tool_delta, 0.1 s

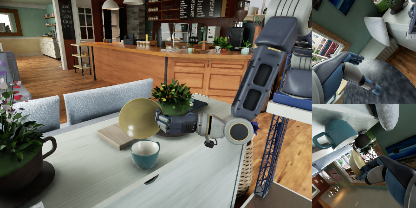R 17 246 542, -64 -7 77, -77 5 -64, 0, tips 10 33 104, 17 44 105, 4 44 105, -11 47 101. L 455 28 331, 0 100 0, 74 0 67, 81, tips 13 10 103, 18 -89 104, 3 -89 105, -11 -90 102. Camera 408, 1 35 94, 100 -2 0

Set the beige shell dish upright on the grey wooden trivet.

R500501512504509514500t502526486i500487494m500497499r501493496 L500500500500500500500
